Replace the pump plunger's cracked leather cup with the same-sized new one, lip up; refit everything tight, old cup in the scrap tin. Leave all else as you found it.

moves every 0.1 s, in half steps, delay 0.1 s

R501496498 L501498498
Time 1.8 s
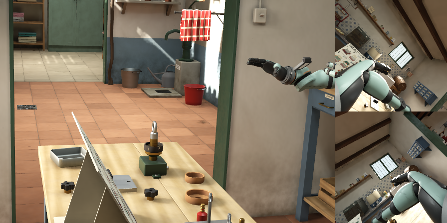C513 R582563715450492414418473550081t513490603i518589604m503590605e694568741 L603542570450483585584512553081t513510603i518411604m503411605e711574524

B501497500
R502498501 B502490500
B505481500
L495496509 B508472500
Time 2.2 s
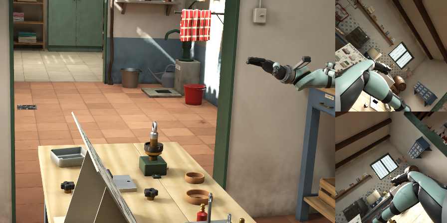C513 R580563717450492414418472550081t513490603i518589604m503590605e691568744 L601542572450482584584512553081t513510603i518411604m503411605e708574527

R491504509 B510464500
B511455500
B513448500
B515443500
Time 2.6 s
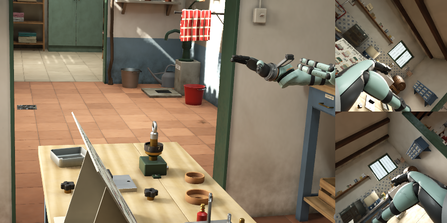C513 R565563731450492414418473550081t513490603i518589604m503590605e677568757 L586542587450482585584512553081t513510603i518411604m503411605e694574541

B516439500
B516436500
B517435500
L499498502 B517435500
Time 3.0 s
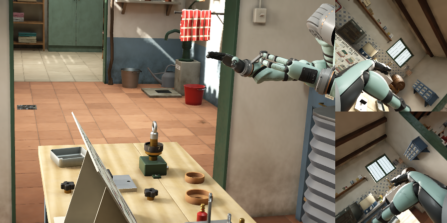C513 R544563751450492414418473550081t513490603i518589604m503590605e656568777 L566542607450483585584512553081t513510603i518411604m503411605e673574561

B517436500
B516438501
B515443501
B513449500
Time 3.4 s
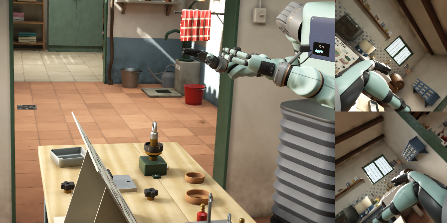C513 R523564771450492414418473550081t513490603i518589604m503590605e636568796 L545542627449483585584512553081t513510603i518411604m503411605e653574580

B511455500
B509463500
B508471500
B505480500
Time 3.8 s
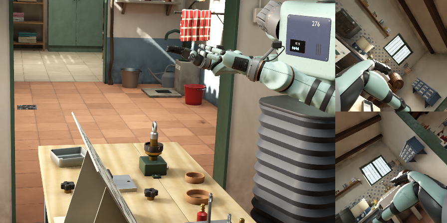C513 R511564783450492414418473550081t513490603i518589604m503590605e624568808 L532542639449483585584512553081t513510603i518411604m503411605e641574592

B502490500
hold
hold
hold
